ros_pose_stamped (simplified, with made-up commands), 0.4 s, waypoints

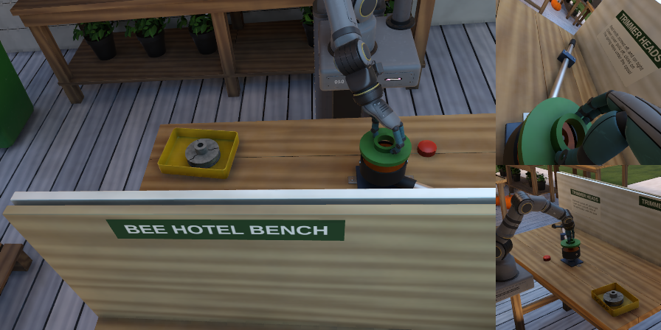R 512 47 144, 0 0 -100, 75 66 0, 46, tips 13 10 104, 18 69 105, 3 69 105. Base. Camera 1263 -109 918, -65 -16 -74, -9 99 -13
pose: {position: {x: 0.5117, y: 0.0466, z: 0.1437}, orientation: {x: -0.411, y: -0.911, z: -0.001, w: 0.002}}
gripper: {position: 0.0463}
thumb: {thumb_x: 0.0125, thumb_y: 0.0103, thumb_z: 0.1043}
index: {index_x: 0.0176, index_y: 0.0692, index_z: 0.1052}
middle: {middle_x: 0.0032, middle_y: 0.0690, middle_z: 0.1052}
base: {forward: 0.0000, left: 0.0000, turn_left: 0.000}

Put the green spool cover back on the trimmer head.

pose: {position: {x: 0.5137, y: 0.0468, z: 0.1297}, orientation: {x: -0.415, y: -0.910, z: -0.001, w: 0.002}}
gripper: {position: 0.0313}
thumb: {thumb_x: 0.0138, thumb_y: 0.0305, thumb_z: 0.1012}
index: {index_x: 0.0171, index_y: 0.0548, index_z: 0.1032}
middle: {middle_x: 0.0034, middle_y: 0.0634, middle_z: 0.1042}
base: {forward: 0.0000, left: 0.0003, turn_left: 0.000}
